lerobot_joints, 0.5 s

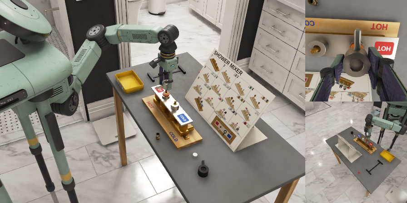R joints -28 108 72 100 69 104 120, 650 -200 190, 0 0 -100, 29 96 0, 40. Torso joints 619. Base. Camera -196 -948 1022, 55 54 -64, 70 -71 0
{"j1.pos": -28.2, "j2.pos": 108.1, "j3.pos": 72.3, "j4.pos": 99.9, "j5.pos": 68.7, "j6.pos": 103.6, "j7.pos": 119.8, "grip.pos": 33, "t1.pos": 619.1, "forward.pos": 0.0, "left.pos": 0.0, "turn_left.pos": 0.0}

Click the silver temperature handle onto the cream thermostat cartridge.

{"j1.pos": -28.4, "j2.pos": 107.4, "j3.pos": 72.9, "j4.pos": 100.9, "j5.pos": 69.4, "j6.pos": 102.9, "j7.pos": 119.3, "grip.pos": 26, "t1.pos": 619.8, "forward.pos": 0.2, "left.pos": 0.1, "turn_left.pos": 0.0}
